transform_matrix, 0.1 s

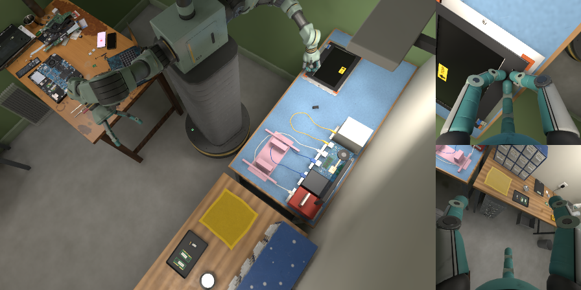R 200 -517 451, 78 4 -63, 11 -99 7, 142, tips 0 -82 147, 71 41 147, -71 41 147. L 359 532 33, 26 6 -96, -28 -95 -13, 9, tips 0 11 145, 12 -7 146, -10 -8 145. Base. Camera 800 -374 1379, -31 12 -94, 63 77 -11
right matrix: 0.617 0.113 0.779 0.200 0.129 -0.991 0.042 -0.517 0.776 0.075 -0.626 0.451; gripper: 0.142; thumb: 0.000 -0.082 0.147; index: 0.071 0.041 0.147; middle: -0.071 0.041 0.147
left matrix: 0.924 -0.283 0.258 0.359 -0.307 -0.950 0.058 0.532 0.228 -0.133 -0.964 0.033; gripper: 0.009; thumb: 0.000 0.011 0.145; index: 0.012 -0.007 0.146; middle: -0.010 -0.008 0.145
base: 0.000 0.000 0.000

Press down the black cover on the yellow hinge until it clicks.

right matrix: 0.619 0.113 0.777 0.201 0.131 -0.991 0.040 -0.515 0.774 0.077 -0.628 0.452
left matrix: 0.925 -0.282 0.254 0.358 -0.305 -0.950 0.060 0.533 0.225 -0.133 -0.965 0.014; gripper: 0.012; thumb: 0.000 0.014 0.147; index: 0.009 -0.005 0.145; middle: -0.011 -0.006 0.146
